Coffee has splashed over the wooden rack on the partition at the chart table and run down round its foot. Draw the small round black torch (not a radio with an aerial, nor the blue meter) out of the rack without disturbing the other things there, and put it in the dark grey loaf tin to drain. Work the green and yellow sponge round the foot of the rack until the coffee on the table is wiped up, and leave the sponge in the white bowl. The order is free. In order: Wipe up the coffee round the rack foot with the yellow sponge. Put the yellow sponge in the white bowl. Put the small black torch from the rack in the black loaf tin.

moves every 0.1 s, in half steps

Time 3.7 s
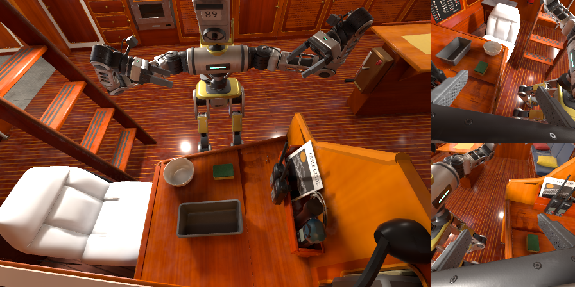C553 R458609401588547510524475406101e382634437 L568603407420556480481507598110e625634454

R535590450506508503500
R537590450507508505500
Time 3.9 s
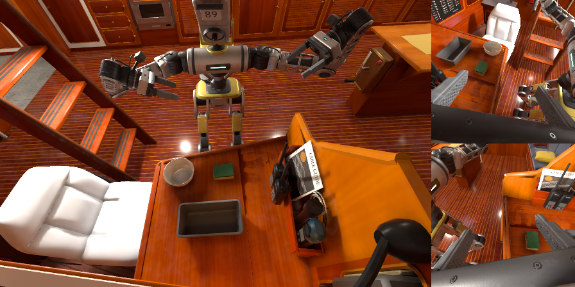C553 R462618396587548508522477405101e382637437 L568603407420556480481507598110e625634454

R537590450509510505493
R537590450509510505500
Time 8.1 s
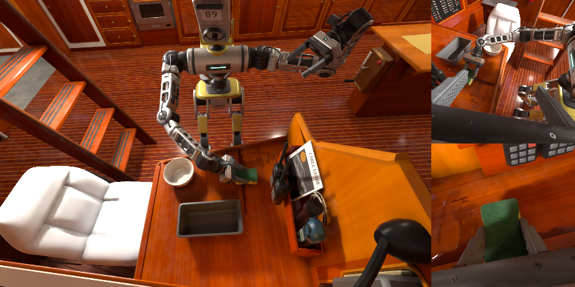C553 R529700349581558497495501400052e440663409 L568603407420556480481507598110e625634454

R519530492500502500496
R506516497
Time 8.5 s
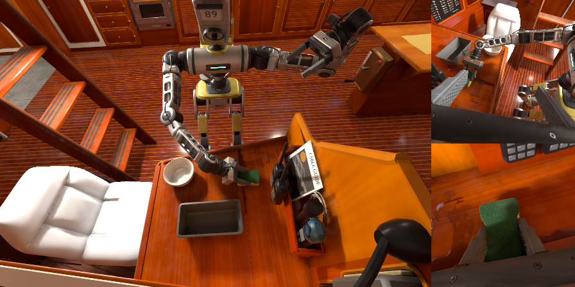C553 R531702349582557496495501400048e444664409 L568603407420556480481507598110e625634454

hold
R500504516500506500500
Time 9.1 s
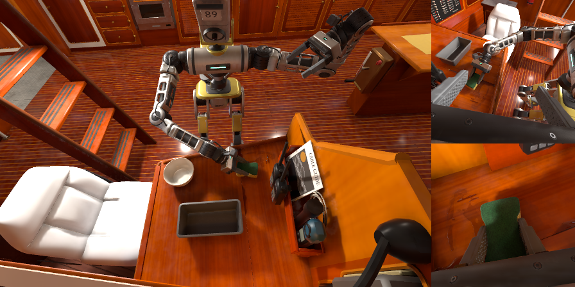C553 R531702362580558485482500402048e430667412 L568603407420556480481507598110e625634454

R497506587504518500500
R497506587504516500500
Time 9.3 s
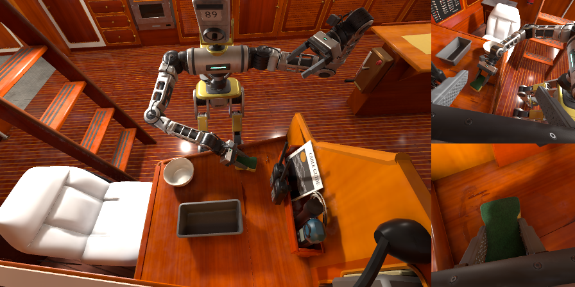C553 R530702368580558481477501403048e423665413 L568603407420556480481507598110e625634454

R498506589504516500500
R512504573
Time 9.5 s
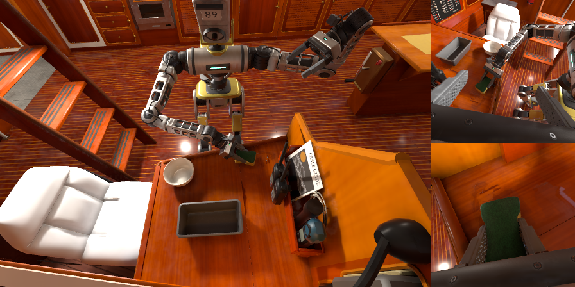C553 R530702379578557476470502405048e420666415 L568603407420556480481507598110e625634454

R547500543502496500500
R577498520502484502500
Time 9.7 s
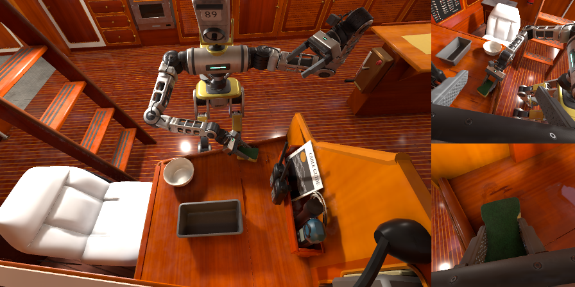C553 R536702382579557479473502404048e422668415 L568603407420556480481507598110e625634454

R588496511500480502500
R587496509500480500500
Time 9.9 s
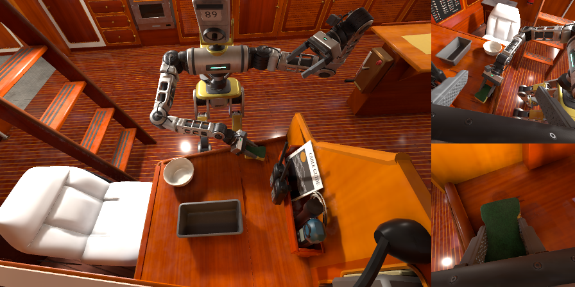C553 R545701382580558484480501402048e430666412 L568603407420556480481507598110e625634454

R587496509500478500500
R576498494500480500500
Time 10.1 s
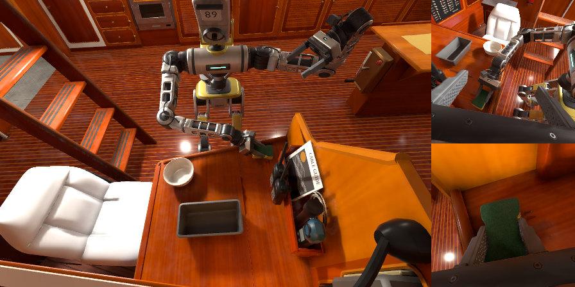C553 R552700383581558489485501401048e439665410 L568603407420556480481507598110e625634454

R547500467498488500500
R514502440
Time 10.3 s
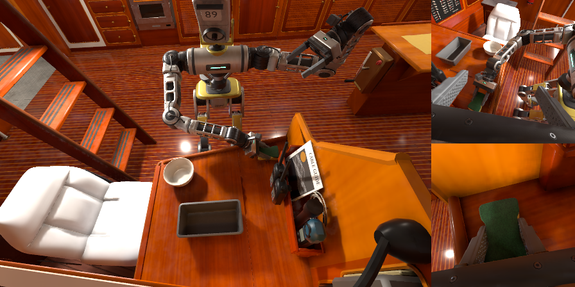C553 R558700380581558493490501400048e446664409 L568603407420556480481507598110e625634454

R488504425500502500500
R466508423502508500500
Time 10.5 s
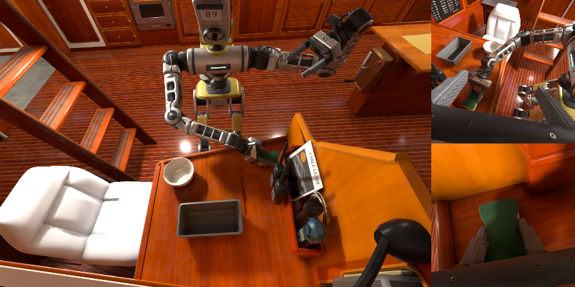C553 R556700370581557492490501401048e448664409 L568603407420556480481507598110e625634454

R448510429502512500500
R436510432500516502500
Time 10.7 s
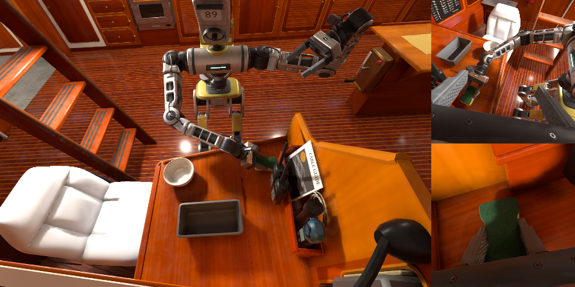C553 R552700365581557490486502401048e447665409 L568603407420556480481507598110e625634454

R431510435500518502500
R431510435502518500500
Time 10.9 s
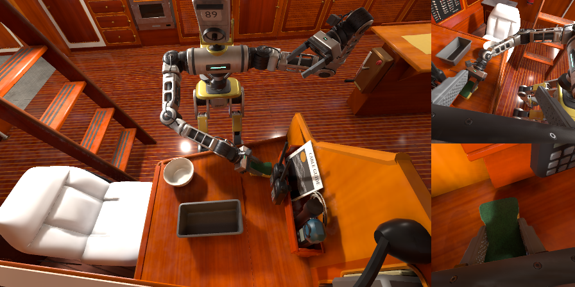C553 R544701357580557484479502402048e443664409 L568603407420556480481507598110e625634454

R433512435502520500500
R441510440502526502500
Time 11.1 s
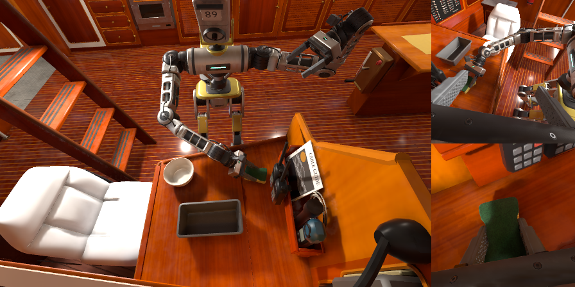C553 R539701352580557480474503404048e440665409 L568603407420556480481507598110e625634454

R456508448502534502500
R471508457502540502500
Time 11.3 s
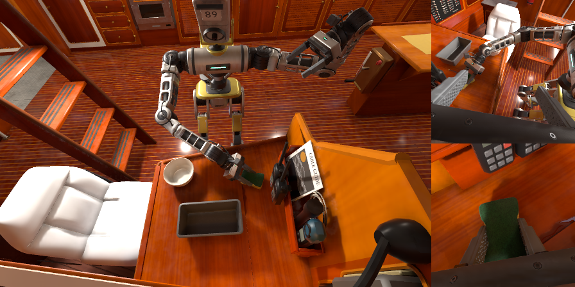C553 R534702346576558469459504409048e438663409 L568603407420556480481507598110e625634454

R480506464504540502500
R482506466504542502500
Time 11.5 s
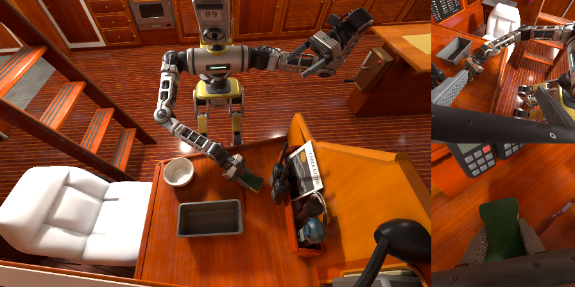C553 R532702342570558459447505415048e437661408 L568603407420556480481507598110e625634454

R482508468504542502500
R484506467504542502500
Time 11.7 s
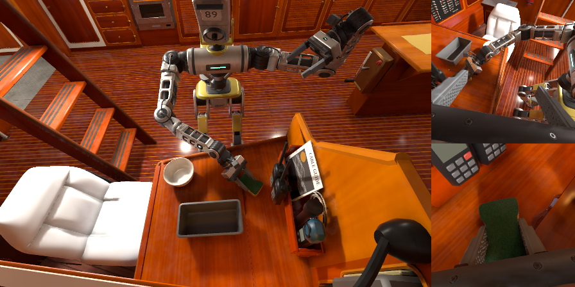C553 R531702339563559450435506424048e438660408 L568603408420556480481507598110e625634454

R484506465504542502500
R484506460502542502500
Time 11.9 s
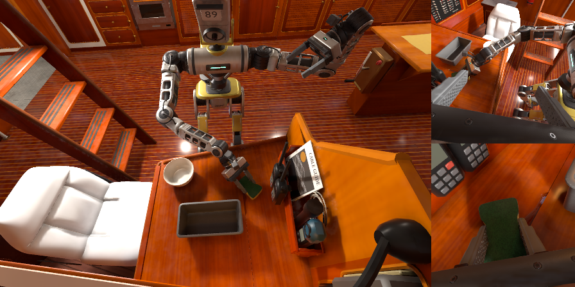C553 R530702336555560442424507435048e440661408 L568603407420556480481507598110e625634454

R485506453502540500500
R488506447504540500500
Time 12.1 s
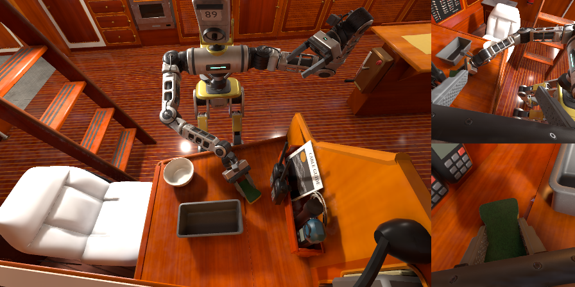C553 R529702332549560437418507443048e443662408 L568603407420556480481507598110e625634454

R490508441504542502500
R491506437504542502500
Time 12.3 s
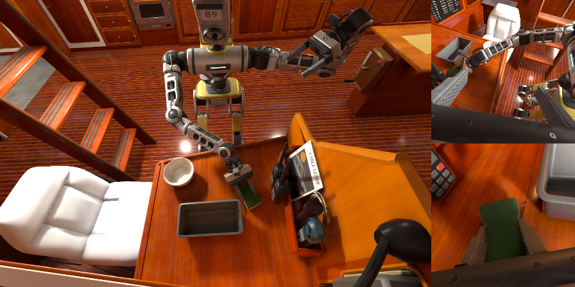C553 R528702326540561431411508456048e450662409 L568603408420556480481507598110e625634454

R491506439504540502500
R491502455502534502500e577470510
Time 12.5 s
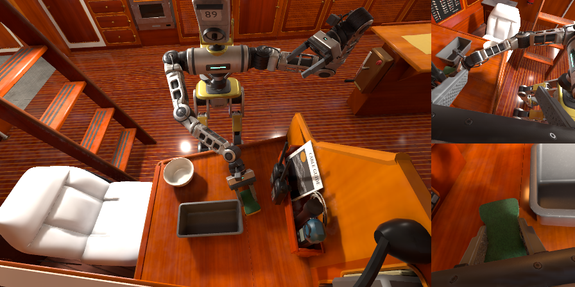C553 R528702319527563427404508472048e460660409 L568603408420556480481507598110e625634454

R490494499500520500500e509478493
R486486538500508500500e450496485
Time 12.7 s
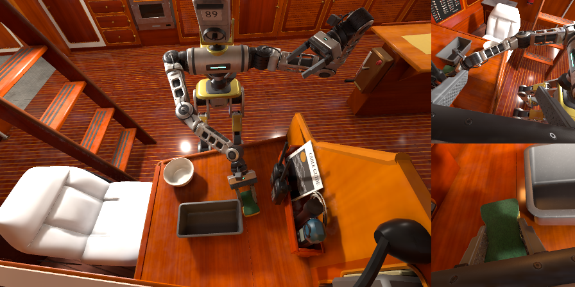C553 R526701320523562425403508477048e462657409 L568603407420556480481507598110e625634454

R484482556
R483474570
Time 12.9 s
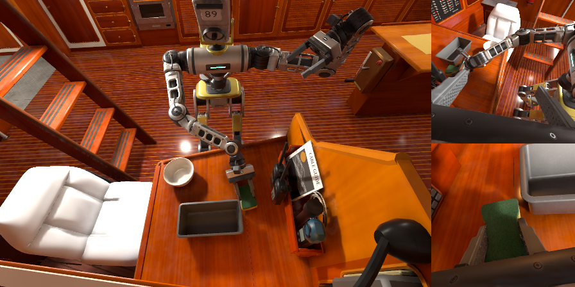C553 R525699327523562425403508477047e455658408 L568603407420556480481507598110e625634454

R473468583
R450466582
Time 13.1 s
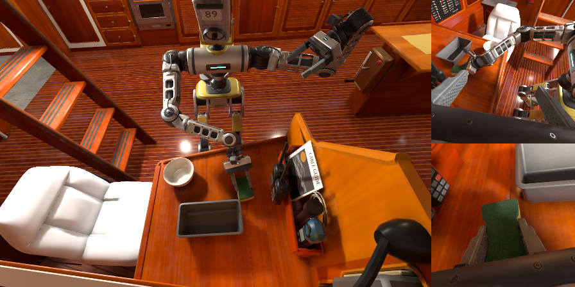C553 R522696336523562425403508477047e446658407 L568603407419556480481507598110e625634454

R431466568500498500500
R415470553500496500500
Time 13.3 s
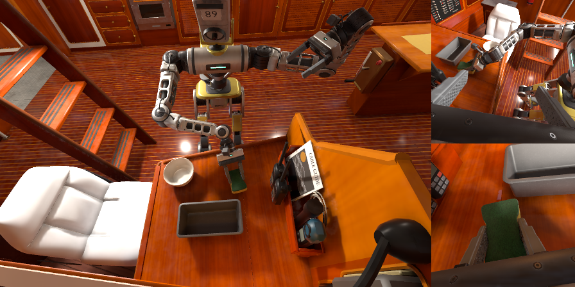C553 R514692343523562425403508476047e436658408 L568603407419556480481507598110e625634454

R408474544500496500500e393488518
R404474539500496500500e396480523
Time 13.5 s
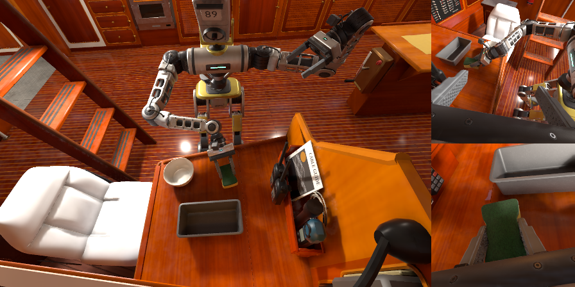C553 R506691346524562426403508475047e425657410 L568603407419556480481507598110e625634454

R403472537500496500500
R402474539500496500500
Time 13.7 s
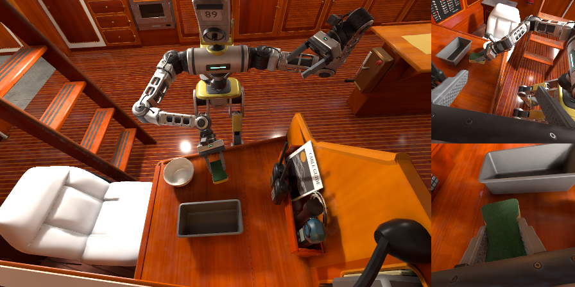C553 R494687351526562426404508474047e414655413 L568603407419556480481507598110e625634454

R401476537500496500500
R401480531500496500500
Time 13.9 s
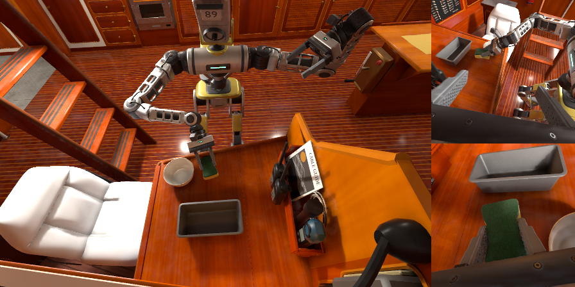C553 R486685354526562426404508473047e403654418 L568603407419556480481507598110e625634454

R398486523500496502500
R395494513500496502500
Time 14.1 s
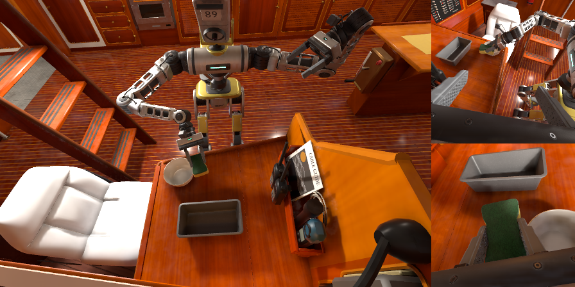C553 R475684357527562426405508471047e394652425 L568603407419556480481507598110e625634454

R394500505500494500500
R394506501
